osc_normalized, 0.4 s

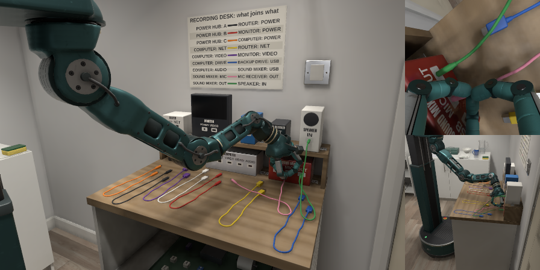R 709 -114 38, 23 -19 -96, -68 67 -29, 2, tips 0 -11 138, 6 3 133, -9 5 138. Base. Camera -97 -536 430, 66 70 -26, 72 -69 -2

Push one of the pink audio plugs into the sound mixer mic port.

[0.000, 0.000, 0.000, 0.000, 0.000, 0.000, 0.82, 0.000, -0.083, 0.030, 0.079, 0.045, 0.041, -0.101, 0.059, 0.043, 0.000, 0.000, 0.000]
